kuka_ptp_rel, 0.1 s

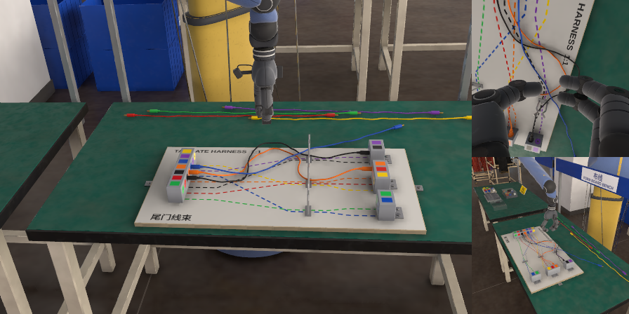R joints 82 61 -113 115 -65 -22 -1, 595 -410 140, 6 -8 -99, -80 60 -10, 25, tips 0 -24 159, 15 23 160, -15 22 160. Torso joints 939. Base. Camera 1667 -1317 882, -68 51 -52, 62 78 -6

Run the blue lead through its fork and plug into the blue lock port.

PTP_REL {A1 0.23, A2 -2.45, A3 -0.26, A4 -0.17, A5 -0.39, A6 -0.10, A7 1.77}
GRIP(24.4)
SET_torso({t1 1.3})
